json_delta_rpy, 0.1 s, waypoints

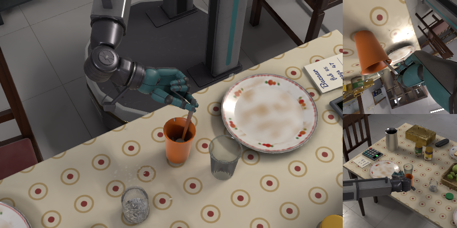R 266 671 144, -43 90 -6, -69 -37 -63, 0, tips 15 43 122, 23 57 122, 6 52 123, -8 29 64, -17 31 57. Camera 671 1319 1243, -27 -49 -83, -88 48 0

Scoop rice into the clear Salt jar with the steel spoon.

{"arm": {"position": {"x": -0.2, "y": -0.8, "z": 0.0}, "rotation": {"roll": -0.2, "pitch": 0.6, "yaw": -0.2}, "thumb": {"thumb_x": 1.9, "thumb_y": 40.1, "thumb_z": -29.0}, "index": {"index_x": -1.7, "index_y": -12.0, "index_z": -4.1}, "middle": {"middle_x": -4.0, "middle_y": -27.4, "middle_z": -20.1}, "ring": {"ring_x": -0.5, "ring_y": -0.4, "ring_z": -1.2}, "little": {"little_x": 0.9, "little_y": 0.1, "little_z": 1.5}}}
